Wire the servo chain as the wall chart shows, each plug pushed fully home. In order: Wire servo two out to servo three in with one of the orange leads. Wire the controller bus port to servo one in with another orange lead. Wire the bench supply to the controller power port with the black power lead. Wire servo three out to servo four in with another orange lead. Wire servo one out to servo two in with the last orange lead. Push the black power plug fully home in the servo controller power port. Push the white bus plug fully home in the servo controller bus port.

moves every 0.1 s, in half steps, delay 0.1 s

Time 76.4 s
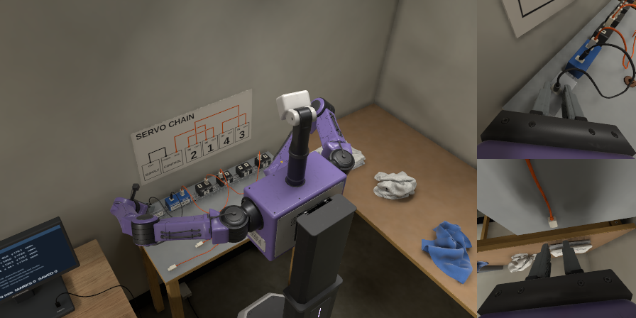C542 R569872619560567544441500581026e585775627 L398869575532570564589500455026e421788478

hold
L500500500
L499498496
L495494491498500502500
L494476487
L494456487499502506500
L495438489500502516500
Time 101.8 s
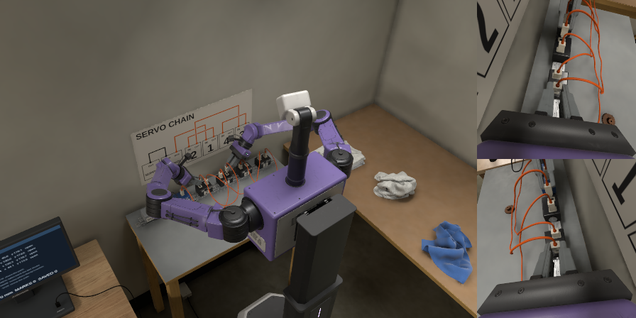C542 R484865631444574463444500583016e588792628 L450865609556574537555500417016e427793511

R500514502 L500514500
R500512500 L500512500
R502514500 L500514498
R500516500 L500518500
R500522500 L500522500
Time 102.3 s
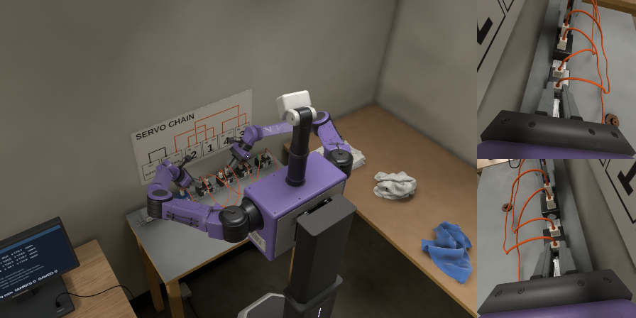C542 R484867632443574463445499583016e588793628 L450867610556574537555500417016e427794512

R500528500 L500526500
R500524498498500498500 L500524500
hold
R500510498 L500512500
R500506498 L500506500
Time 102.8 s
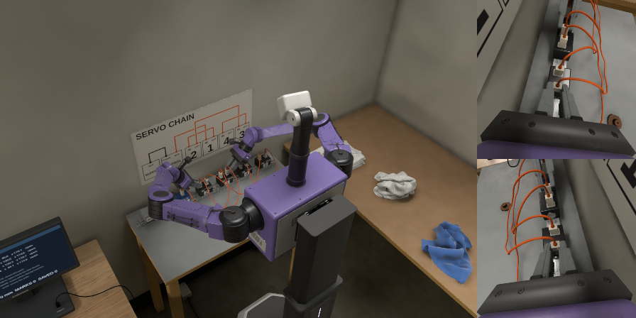C542 R484869632443573463445499584016e588795627 L450869610556573538555500417016e428796512

R500504498
hold
hold
R500500500500500500500 L500500500500500500500
hold
hold
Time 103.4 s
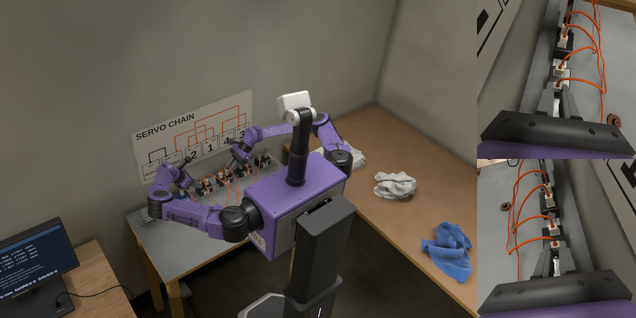C542 R484869632443573463445500584016e588795627 L450869610556574537555500417016e427795512

hold
R500500500500500500515 L500500500500500500515
R500500500500500500510 L500500500500500500510
hold
hold
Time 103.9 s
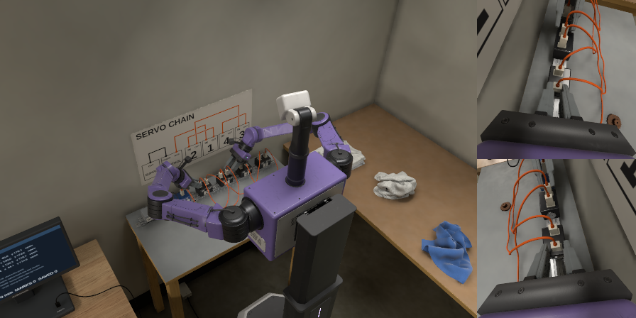C542 R484869632443573463445500584026e588794627 L450869610557574537555500417016e427795512

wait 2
L500500500
R504498502 L496498498
R510492503 L493494493500500502500
R515480508500500498500 L484480486500498502500
R519466508500502498500 L476464479500494502500
